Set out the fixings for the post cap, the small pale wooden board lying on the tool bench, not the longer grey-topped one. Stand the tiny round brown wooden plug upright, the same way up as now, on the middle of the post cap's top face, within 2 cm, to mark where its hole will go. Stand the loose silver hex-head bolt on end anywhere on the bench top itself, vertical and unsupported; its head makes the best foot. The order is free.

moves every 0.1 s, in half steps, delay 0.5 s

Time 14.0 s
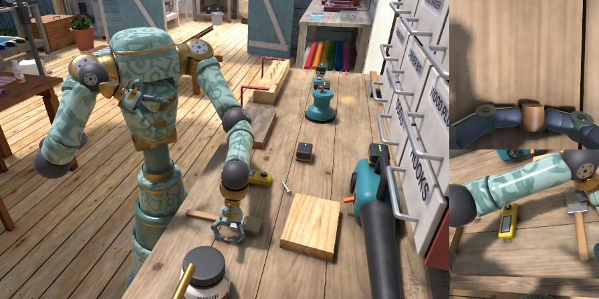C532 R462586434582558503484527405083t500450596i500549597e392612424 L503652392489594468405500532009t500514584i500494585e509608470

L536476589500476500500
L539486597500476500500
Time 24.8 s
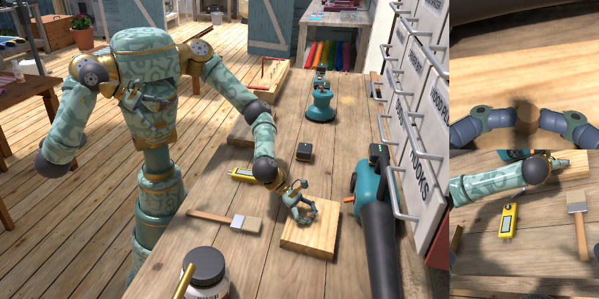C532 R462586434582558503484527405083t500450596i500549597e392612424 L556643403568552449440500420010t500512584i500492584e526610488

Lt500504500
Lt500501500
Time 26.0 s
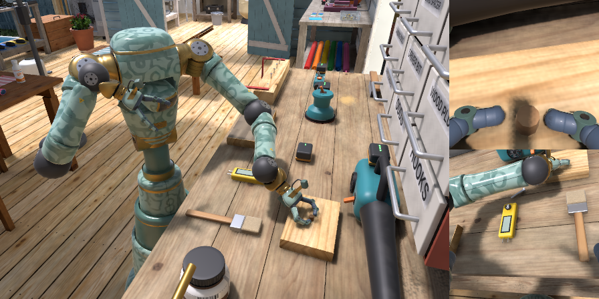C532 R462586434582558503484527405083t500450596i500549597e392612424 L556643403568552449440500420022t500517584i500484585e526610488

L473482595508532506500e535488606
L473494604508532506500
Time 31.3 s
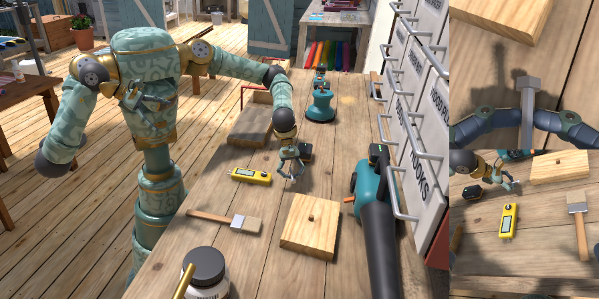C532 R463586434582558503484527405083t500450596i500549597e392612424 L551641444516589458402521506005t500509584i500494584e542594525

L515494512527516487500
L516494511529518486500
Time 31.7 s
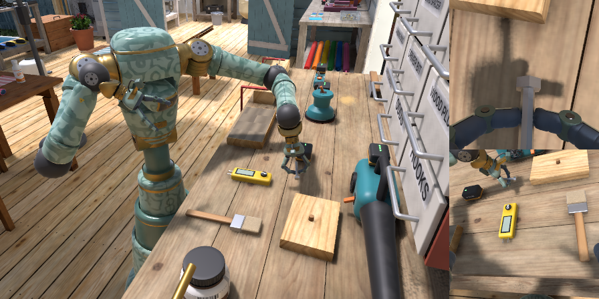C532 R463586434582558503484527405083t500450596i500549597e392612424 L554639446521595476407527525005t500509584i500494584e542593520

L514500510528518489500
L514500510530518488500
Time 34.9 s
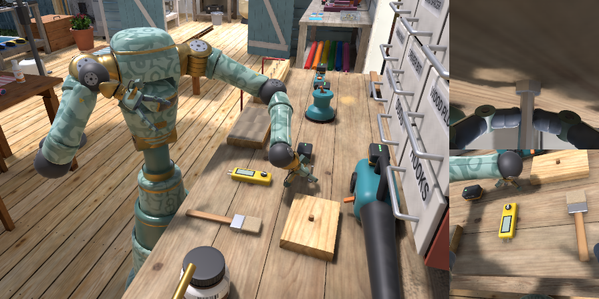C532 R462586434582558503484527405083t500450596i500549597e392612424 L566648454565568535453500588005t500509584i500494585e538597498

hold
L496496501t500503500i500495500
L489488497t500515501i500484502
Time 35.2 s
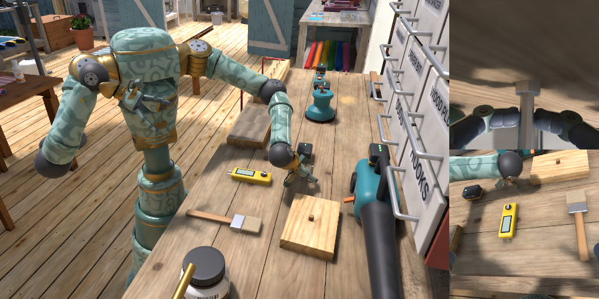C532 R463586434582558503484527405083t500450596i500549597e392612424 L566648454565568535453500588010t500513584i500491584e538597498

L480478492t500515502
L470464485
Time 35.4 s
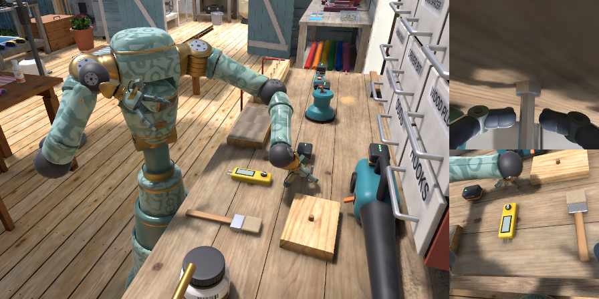C532 R462586434582558503484527405083t500450596i500549597e392612424 L566648454565568535453500588016t500515584i500488584e538597499

L462454481499500503500t500505501
L460446482494500513500
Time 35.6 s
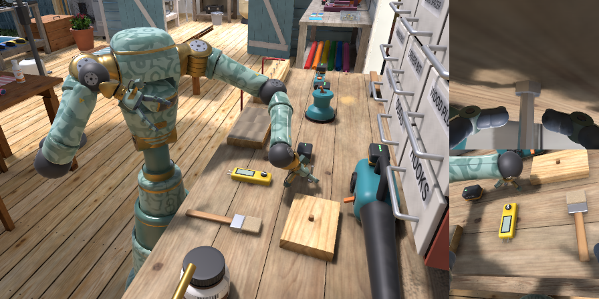C532 R462586434582558503484527405083t500450596i500549597e392612424 L566648454565568535453500588018t500515584i500486584e538597499

L463440483487500525500
L468438485483500531500t500500499
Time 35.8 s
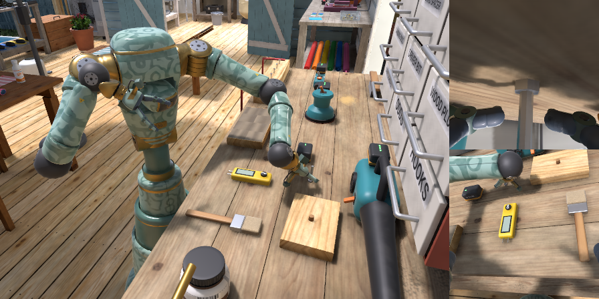C532 R463586434582558503484527405083t500450596i500549597e392612424 L564646453565568535453500588040t500526585i500475586e538596498

L473440488483500531500e511466507
L479450492484500528500e511462507
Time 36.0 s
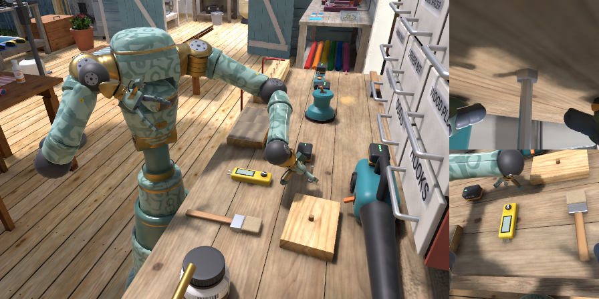C532 R462586434582558503484527405083t500450596i500549597e392612424 L560641450565568534453500588048t500530586i500471587e538595497

L485460494485500526500e508472512
L493472498488500521500
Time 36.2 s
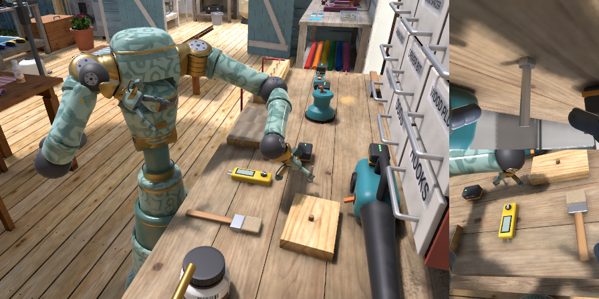C532 R462586434582558503484527405083t500450596i500549597e392612424 L556635448558575531453500588050t500531586i500470586e539592497

L496484501492500513500
hold
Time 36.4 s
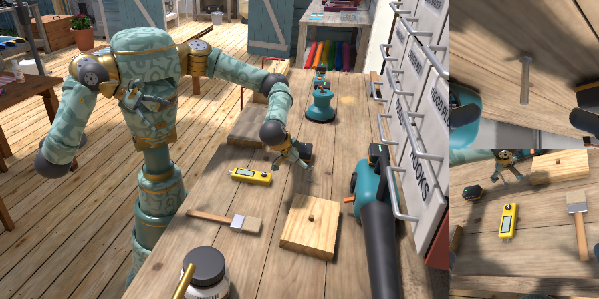C532 R462586434582558503484527405083t500450596i500549597e392612424 L554630447551582527453500588050t500531586i500470586e540589498

L498498501
L498498501500500500500
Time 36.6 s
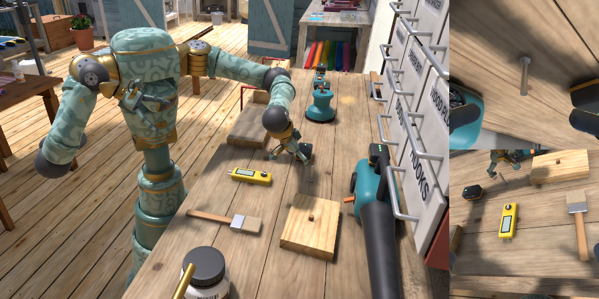C532 R462586434582558503484527405083t500450596i500549597e392612424 L552625446542588522453500588050t500531585i500470586e541585500

hold
hold
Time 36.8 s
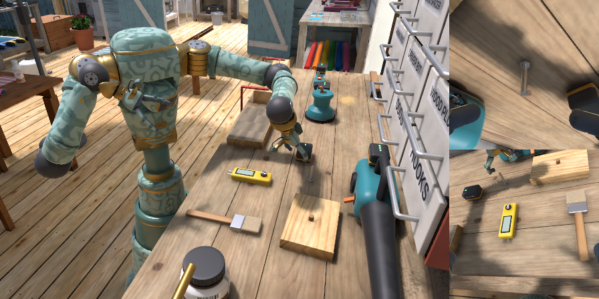C532 R462586434582558503484527405083t500450596i500549597e392612424 L551622446534592518453500588050t500531585i500470586e541585501

hold
hold
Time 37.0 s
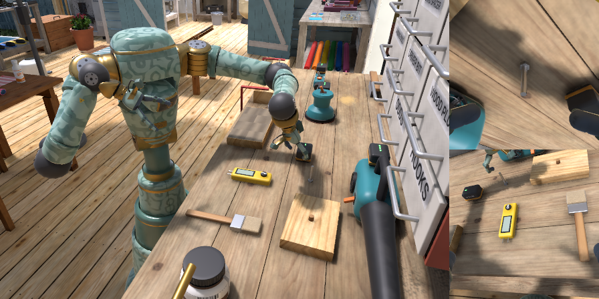C532 R463586434582558503484527405083t500450596i500549597e392612424 L551622445534592518453500588050t500531585i500470586e542585501

hold
hold
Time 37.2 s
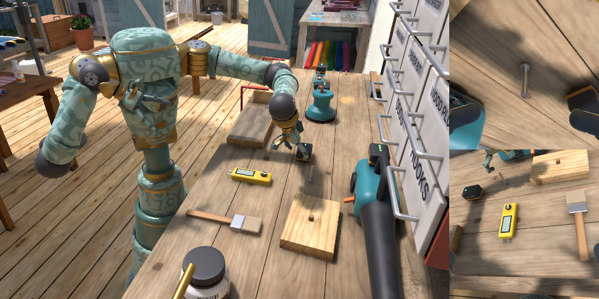C532 R462586434582558503484527405083t500450596i500549597e392612424 L551622445534592518453500588050t500531585i500470586e541585501

hold
hold
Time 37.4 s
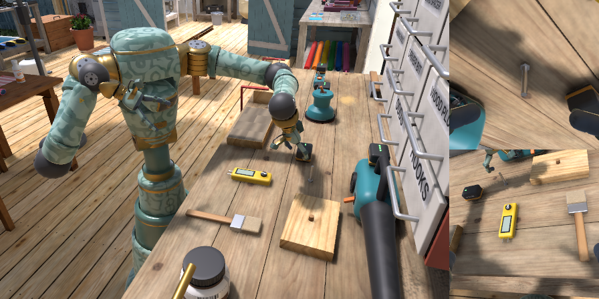C532 R462586434582558503484527405083t500450596i500549597e392612424 L551622445534592518453500588050t500531585i500470586e542585501

hold
hold
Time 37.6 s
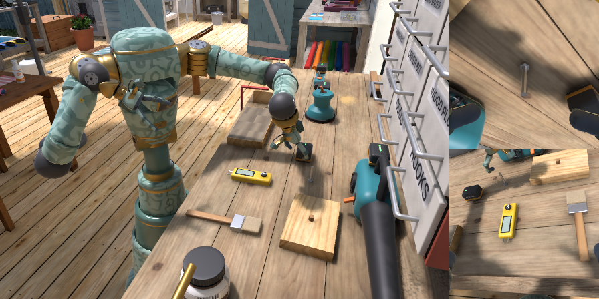C532 R462586434582558503484527405083t500450596i500549597e392612424 L551622445534592518453500588050t500531585i500470586e542585501

hold
hold
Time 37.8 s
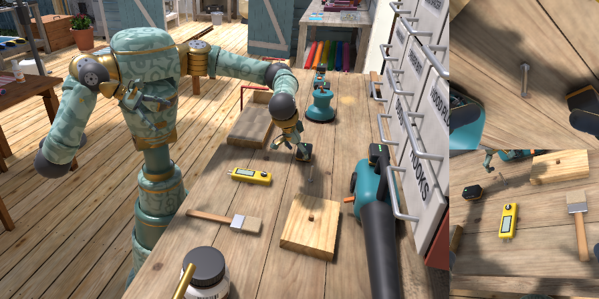C532 R462586434582558503484527405083t500450596i500549597e392612424 L551622445534592518453500588050t500531585i500470586e541585501

done
